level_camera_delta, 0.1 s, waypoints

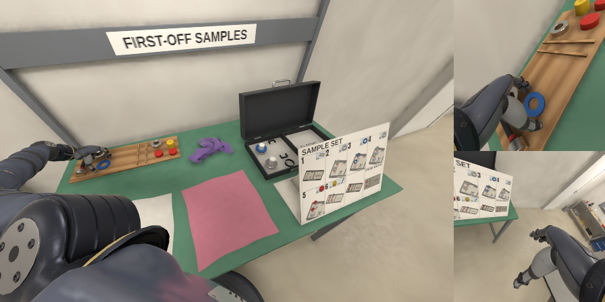R 578 235 -41, 0 100 0, 52 0 85, 96, tips 15 -12 123, 21 106 124, 4 106 125, -13 107 122, -28 104 102. L -612 585 485, 0 100 2, -17 2 -99, 76, tips 15 -1 124, 24 -92 125, 6 -92 126, -10 -40 66, -21 -39 60. Base. Head 32 46. Camera 1460, 0 72 70, 100 0 0

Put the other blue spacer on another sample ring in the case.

R500500501 L500500500500500500501t499500500i500500500m500500500r500500500l500500500 B500500500 E497500
